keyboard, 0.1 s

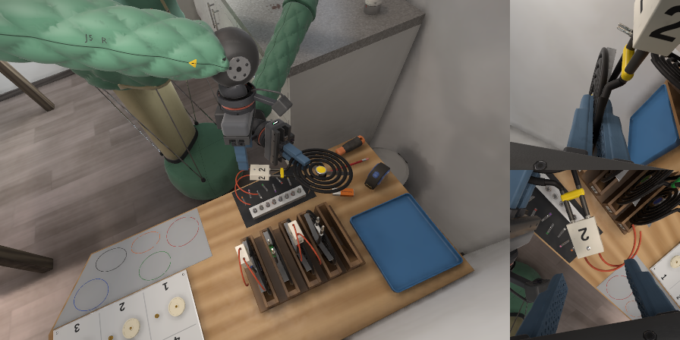R -82 462 314, -5 98 -22, -7 -22 -97, 60. L 47 536 325, 63 -11 -76, -12 96 -24, 6. Camera 745, -11 86 50, 99 13 0

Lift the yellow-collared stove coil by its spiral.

R> d6 f2 w1 L> a1 f1 l1 x6
